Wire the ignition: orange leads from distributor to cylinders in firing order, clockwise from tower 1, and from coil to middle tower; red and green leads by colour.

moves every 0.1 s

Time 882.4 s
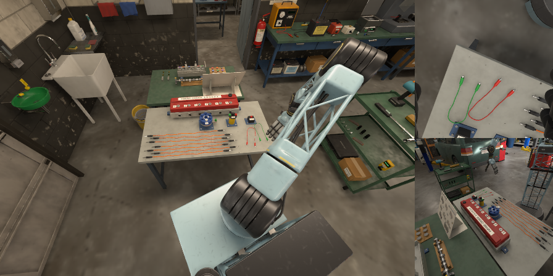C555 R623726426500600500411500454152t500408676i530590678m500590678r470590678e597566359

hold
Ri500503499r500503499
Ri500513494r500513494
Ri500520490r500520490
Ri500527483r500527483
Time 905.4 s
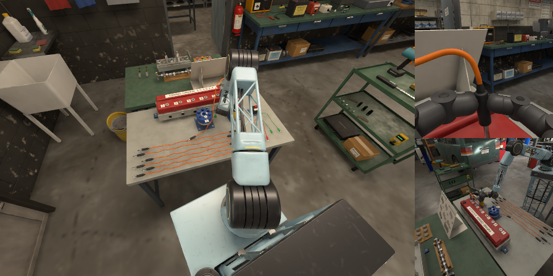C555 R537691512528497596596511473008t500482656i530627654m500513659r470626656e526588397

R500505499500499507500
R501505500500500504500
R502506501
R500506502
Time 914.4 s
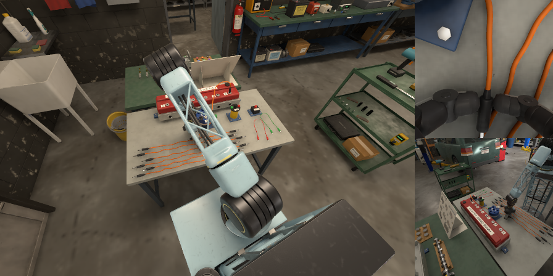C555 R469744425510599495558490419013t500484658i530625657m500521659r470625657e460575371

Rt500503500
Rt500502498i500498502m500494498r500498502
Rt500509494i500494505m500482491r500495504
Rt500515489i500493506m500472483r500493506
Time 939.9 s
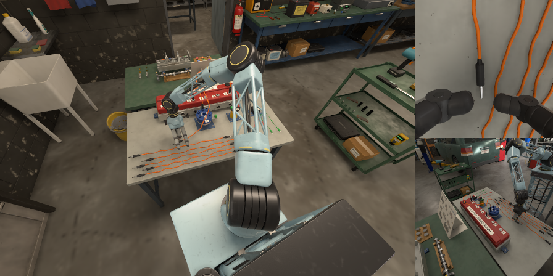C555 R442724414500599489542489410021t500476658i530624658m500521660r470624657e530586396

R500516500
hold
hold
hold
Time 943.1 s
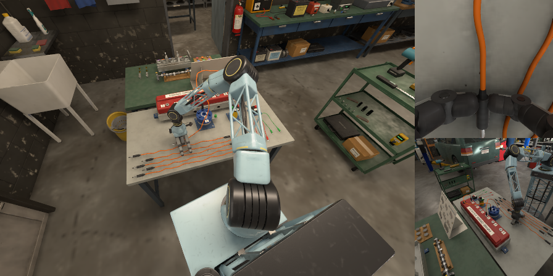C555 R444744415500599488544490411008t500482655i530617664m500513659r470616664e528599400

R517474485500499500500i500492506r500492505e519474492
R524460481500497500500i500492505r500492505e528465488
R531450482500495500500r500492505e535457483
R536443483499492500500r500492505e539453478
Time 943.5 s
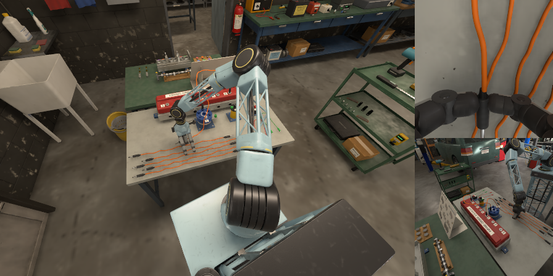C555 R453730408500599489547491412007t500483656i530607671m500513659r470606670e538585395

R540440485499491500500i500495503r500492505e543453473
R542440488499490499500i500493504r500492504e545456470
R543440492499490499500
R543440496499489499500
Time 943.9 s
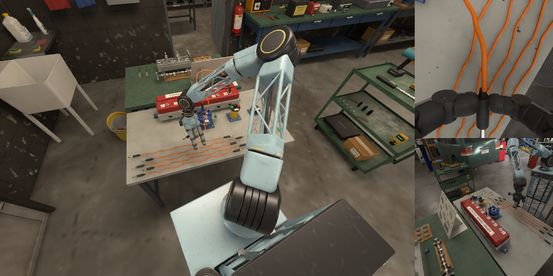C555 R469707403501599490558491419007t500483656i530600674m500513659r470597675e555567383

R543440500500489499500i500498501r500498501
R543440504501488497500e535464460
R542440510505487494500e523461458
R539440516510486490500e506454456
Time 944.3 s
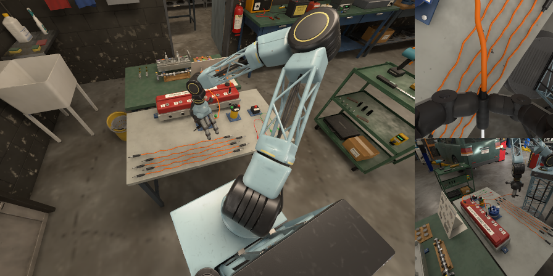C555 R486683405506600494570491429007t500483656i530599675m500513659r470595676e569551366

R532443524517485486500e488449456
R525448531522485483500e473451460
R516458538526486481500e462459469
R507468543528488481500e456471482
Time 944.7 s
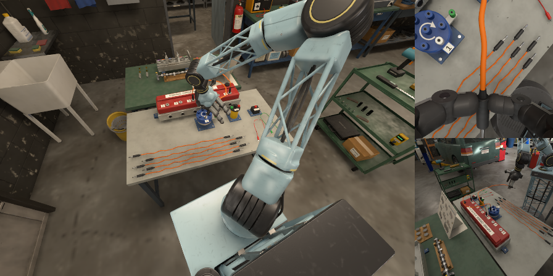C555 R498663417525594524581493442007t500483656i530599675m500513659r470595676e562532351

R497480544528491482500e460490503
R490490543527495484500e463505521
R487498541526497486500e463515532
R484504539525498487500e460523538
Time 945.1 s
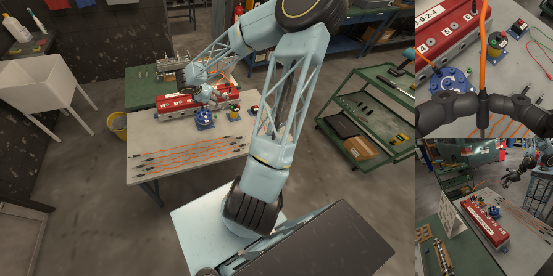C555 R496657434540573556585494447007t500483656i530599675m500513659r470595676e547532356

R480509536524498488500e458531542
R478514535523499488500e456538545
R477520535523499488500e452546547
R476525534523499488500e448555548
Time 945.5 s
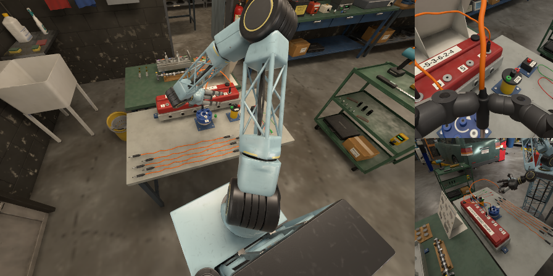C555 R488661449548546575585497447007t500483656i530599675m500513659r470595676e531545372

R476530532523499488500e447561545
R478536527521499489500e448566540
R481541522520499490500e451569534
R484544518517499491500e452566527
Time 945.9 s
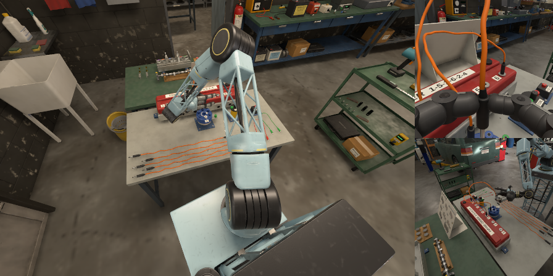C555 R480674460552516584585499447007t500483656i530599675m500513659r470595676e512570388

R488546512512499494500e450552515
R492545507506499496500e451537505
R496537502e459524499
R499527501501500500500e470515497
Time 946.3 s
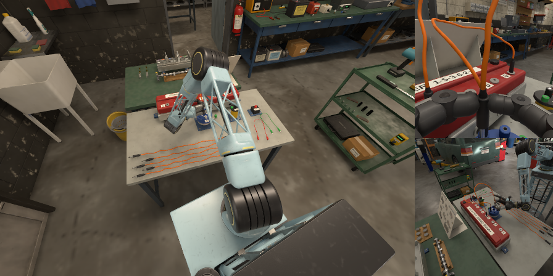C555 R477691464552503585585500448007t500483656i530599675m500513659r470595676e494586392

R500514500
hold
hold
hold
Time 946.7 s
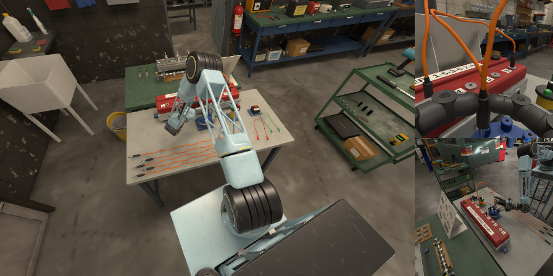C555 R477694464552503585585500448007t500483656i530599675m500513659r470595676e490588391

hold
R500500500
hold
R499500501
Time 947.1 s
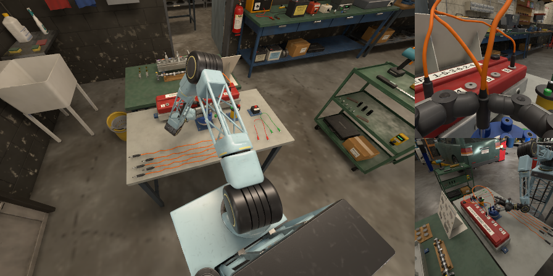C555 R477694464552504585585500448007t500483656i530599675m500513659r470595676e490588391

hold
hold
hold
hold
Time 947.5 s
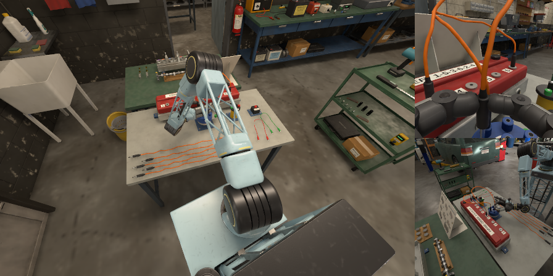C555 R476694464552504585585500448007t500483656i530599675m500513659r470595676e490588391

Rt500517490i500507496m500472482r500507496
Ri500517489r500519489
Ri500518488r500518489
Ri500517487m500472481r500518488
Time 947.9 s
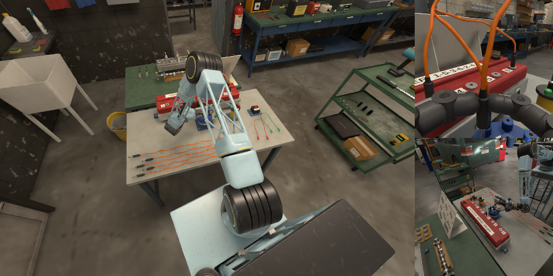C555 R476694464552504585585500448007t500483656i530612667m500514659r470610668e490588391

R500500499i500514489r500514489
Rr500511492
Rr500507494
hold
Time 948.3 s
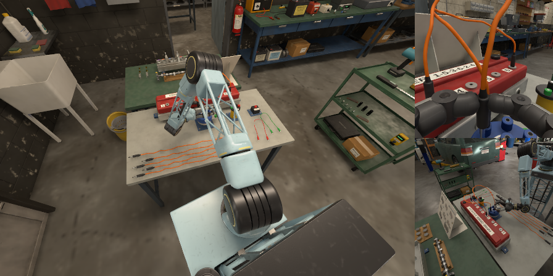C555 R476694464552504585585500448007t500483656i530626655m500514659r470625657e490588391

hold
R500501500
R500503501499500502500
R500505501499500503500
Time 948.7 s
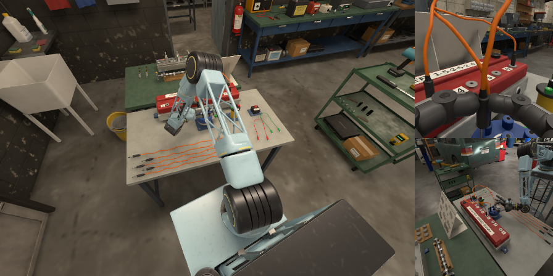C555 R476695464552505585585501448007t500483656i530626655m500514659r470626655e490588391

R500505501499500504500
R501506500499500503500
R501506501
R502506501
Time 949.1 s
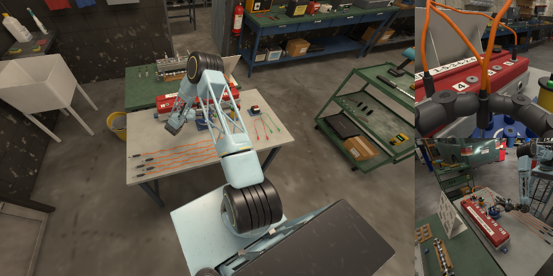C555 R477698464552507585585504447007t500483656i530626655m500514659r470626655e490588392

R501506501
R502506501
R501506501
R501506501e503506503
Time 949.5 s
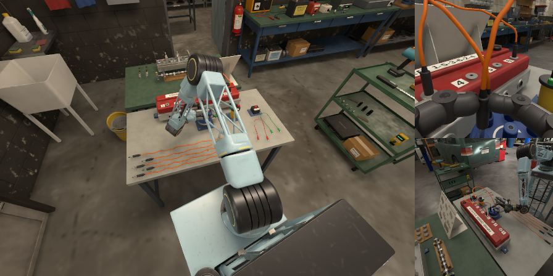C555 R477700465552507585585504447007t500483656i530626655m500514659r470626655e490591392

R500506500
R500505500
R500506499
R500508500
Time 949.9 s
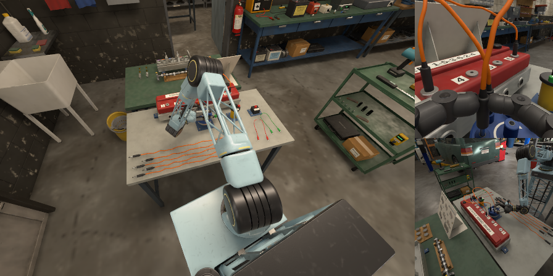C555 R477702465552507585585504447007t500483656i530626655m500514659r470626655e490593393

R501508500
R501507500
R501508500
R501510501
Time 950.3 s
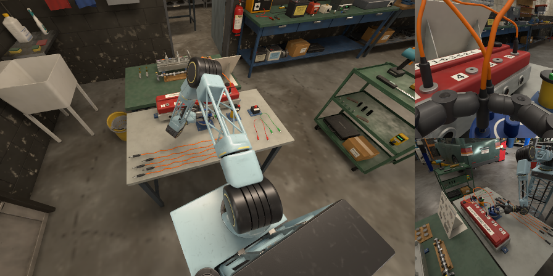C555 R477704465552507585585504447007t500483656i530626655m500514659r470626655e490594394

R501511500
R501511500
R501510501
R501510501e501510503
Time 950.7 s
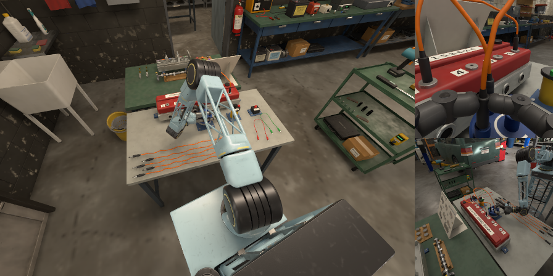C555 R477706465552507585585504447007t500483656i530626655m500514659r470626655e489596394

R501511501
R501511501
hold
hold
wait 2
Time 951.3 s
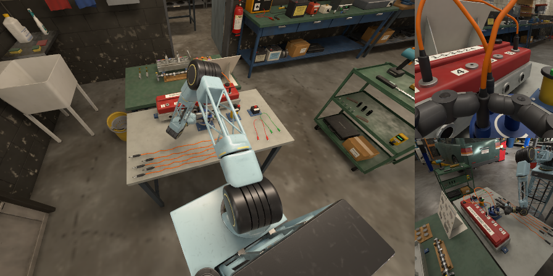C555 R477707465552507585585504448007t500483656i530626655m500514659r470626655e489597395

R502505501t500510495m500483491
R500501500t500501500m500498500
R499500498t500499500m500499500
R497499494m500499500
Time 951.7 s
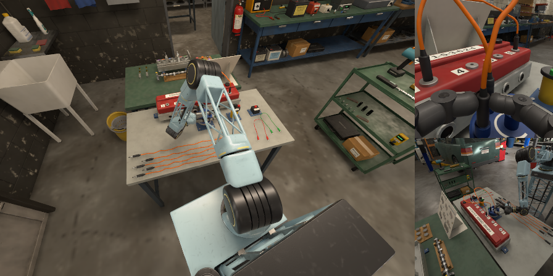C555 R476706464552508585585504447011t500481656i530626655m500515661r470626655e489596394

R493495487t500499499m500499499e496498498
R487489480t500499499m500500499e494492496
R485473477t500495500m500505499e495478492
R486457478t500496501i500499501m500506500r500499501
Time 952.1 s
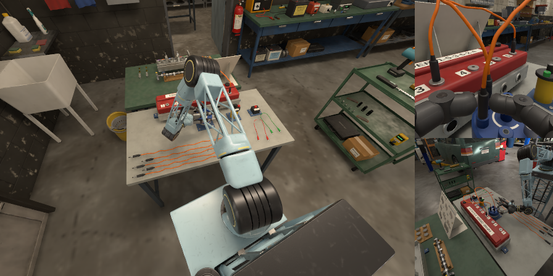C555 R472699456552507585585504448015t500479656i530626655m500517659r470626655e488592392

R488448479499503500500t500497502e487450477
R491450480498507501500i500499501e487451475
R495461484495517504500e495465482
R501474488492526506500m500501500e505484494
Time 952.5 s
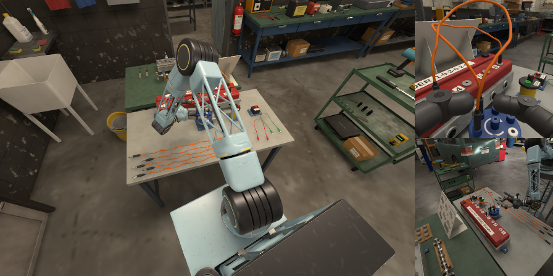C555 R469682449563513577577504436020t500477657i530625656m500520660r470625656e484574384

R506485493491532508500e501494497
R509491494491533509500e489494492
R511494495492533510500e488496493
R513496495493533511500
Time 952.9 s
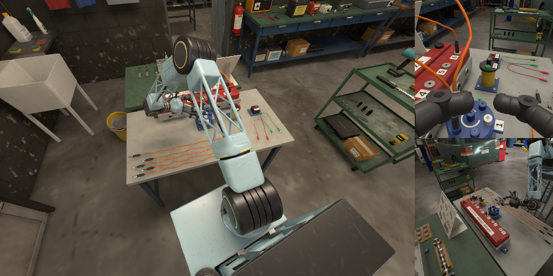C555 R473678445586530541542502409021t500477658i530625657m500521660r470625656e483571382

R517500497495533512500e508506507
R519502497496532513500e510507508
R519503497497532513500
R520505496498532513500
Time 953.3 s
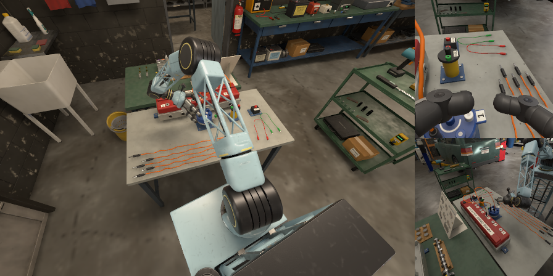C555 R480679443589546499499500400021t500477658i530625657m500521660r470625656e487574384

R523507498500533513500
R524508497502533513500
R525508496503533513500
R526509496504532512500
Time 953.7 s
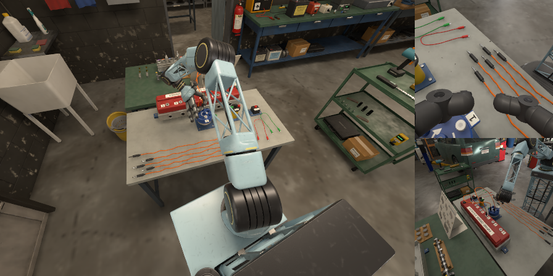C555 R489683440571561465456499410021t500477658i530625657m500521660r470625656e500577390

R527510496505532512500
R528511495507533511500e552495505
R529511495508533510500e556492501
R529512495509533510500
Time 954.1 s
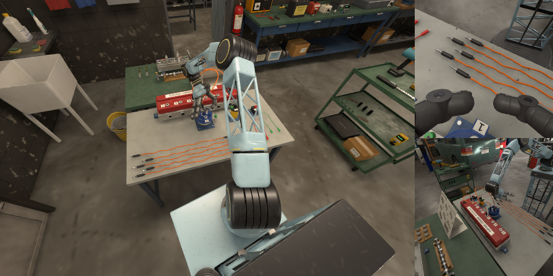C555 R499687438542573446422498437021t500477658i530625657m500521660r470625656e518575391

R527513495510533509500
R528513493511533508500
R527514493512533506500
R528514493513533505500
